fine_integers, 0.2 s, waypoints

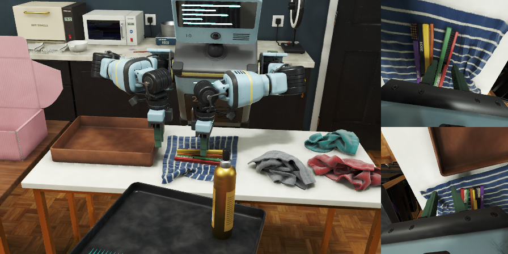R 584 -165 904, 1 1 -100, -100 0 -1, 31. L 533 -17 852, 0 0 -100, 99 -10 0, 34. Base. Camera 1674 38 1477, -90 -8 -43, -9 100 1
58424,-16539,90359,-22118,22121,-67,3098,53328,-1675,85162,-23307,-21035,-23,3368,0,0,0

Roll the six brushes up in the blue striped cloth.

58434,-16528,90373,-22149,22108,-79,3098,53474,-403,83392,-23299,-21037,-20,3822,-2,5,1
